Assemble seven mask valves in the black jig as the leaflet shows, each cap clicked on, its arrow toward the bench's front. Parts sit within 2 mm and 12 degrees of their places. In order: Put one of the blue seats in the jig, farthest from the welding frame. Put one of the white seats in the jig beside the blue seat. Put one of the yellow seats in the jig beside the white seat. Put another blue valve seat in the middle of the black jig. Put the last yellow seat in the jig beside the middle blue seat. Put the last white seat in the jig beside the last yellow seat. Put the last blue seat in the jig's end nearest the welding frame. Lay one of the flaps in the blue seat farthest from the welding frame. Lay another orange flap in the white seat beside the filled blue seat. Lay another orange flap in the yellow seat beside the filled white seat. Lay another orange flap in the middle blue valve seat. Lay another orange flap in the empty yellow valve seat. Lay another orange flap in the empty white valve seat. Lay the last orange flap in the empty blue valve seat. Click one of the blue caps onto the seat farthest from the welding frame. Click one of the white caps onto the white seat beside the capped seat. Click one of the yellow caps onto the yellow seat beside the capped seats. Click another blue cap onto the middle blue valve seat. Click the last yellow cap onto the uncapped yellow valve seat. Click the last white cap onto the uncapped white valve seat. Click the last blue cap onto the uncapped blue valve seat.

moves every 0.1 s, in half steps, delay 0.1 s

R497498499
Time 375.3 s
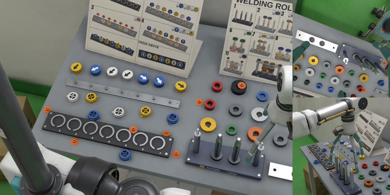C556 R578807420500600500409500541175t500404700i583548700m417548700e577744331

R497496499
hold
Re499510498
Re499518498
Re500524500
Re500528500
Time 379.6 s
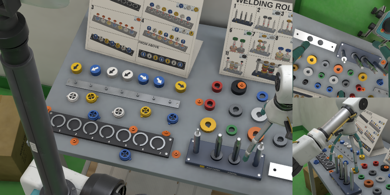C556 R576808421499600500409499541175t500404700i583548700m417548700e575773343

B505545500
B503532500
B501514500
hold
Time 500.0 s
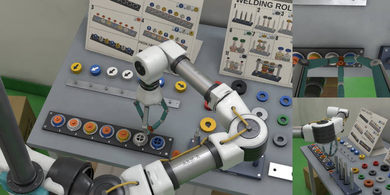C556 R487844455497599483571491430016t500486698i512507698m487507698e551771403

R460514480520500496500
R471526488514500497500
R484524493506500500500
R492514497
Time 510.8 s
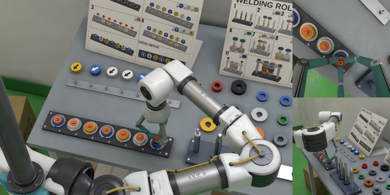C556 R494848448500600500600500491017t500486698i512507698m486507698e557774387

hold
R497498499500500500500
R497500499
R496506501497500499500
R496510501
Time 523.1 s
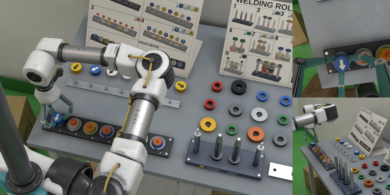C556 R406854472499600500558501418031t500479697i520512698m482511698e493770457

R499510496
R499504498
R497500497t500532487i458476480m541475479
R497500497t500511496i485491495m515491495
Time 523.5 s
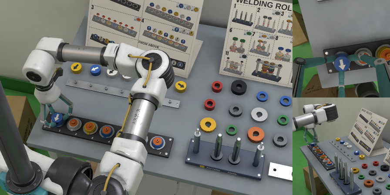C556 R406854472500600500558500418031t500479697i520512698m482512698e493770457

Rt500499500i500500501m500500501
Ri501501500m499501500
Rt500499500i501501500m499501500
Rt500499500m499501500
R499500498t500495500i503502500m495503500
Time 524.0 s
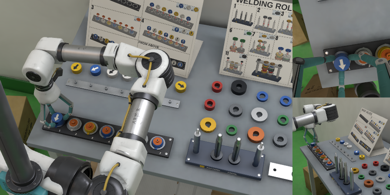C556 R406854472500600500558500418037t500476697i523513699m480513699e493769457

Rt500493501i504503500m493503500
Rt500494502i504502501
hold
R497494499
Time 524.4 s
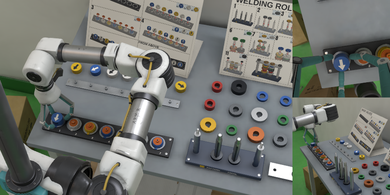C556 R406854472500600500558500418048t500470698i526516699m474516699e493769457

R497476499
R498456501m500500501
R506452509499504498500
R516462519499512498500t500501500i499499500m501499500
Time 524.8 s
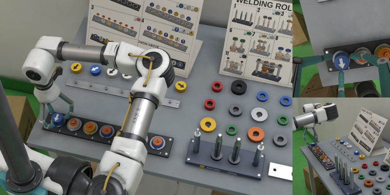C556 R406851472499600500558500418051t500468699i528516700m472516699e494768457

R541478548500526500500t500504500i494497499m505497499
R566488579500542500500t500501500i499500500m501499500
R588496603500554500500t500499500
R599498613500560500500
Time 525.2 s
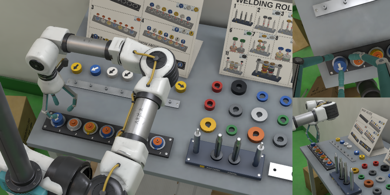C556 R412846478500600500548500412044t500471699i524514699m475514699e498766455

R603500618502562499500
R603498618502564499500
R603500618501564497500
R603498618501564497500
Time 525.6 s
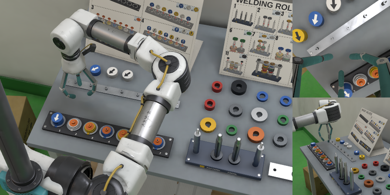C556 R427846495499600500519500402048t500469699i526516700m474515700e505767452

R600498615502562499500
R593500609502558499500
R572514583502544499500
R548528554501530497500
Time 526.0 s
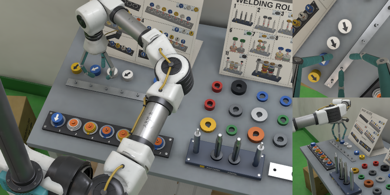C556 R446846517499600499479499402048t500469699i526516700m474515700e506769451

R524526527
hold
R501504502502502499500
hold
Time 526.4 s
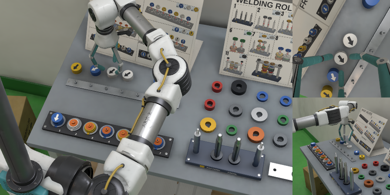C556 R452850524500600499467499406048t500469699i526516700m474515700e505771452

R497498499
hold
R497506499
R496524500
R496536500
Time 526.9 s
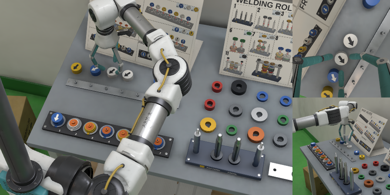C556 R452850524500600500466500406048t500469699i526516700m474515700e505771452

R496538500
R497530499t500501500i498498500m503499500
R499520498t500507499i491494498m509495498
R499512498t500502500i498498500m502499500
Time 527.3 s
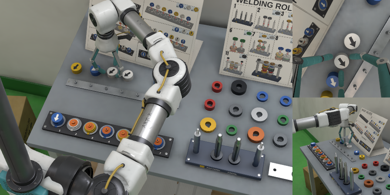C556 R452856524500600500466500406048t500469699i526515700m474515700e505775453

Ri502501500m498501500
Ri504503501m495502501
Rm497501500
Rt500504500i496498500m504498500
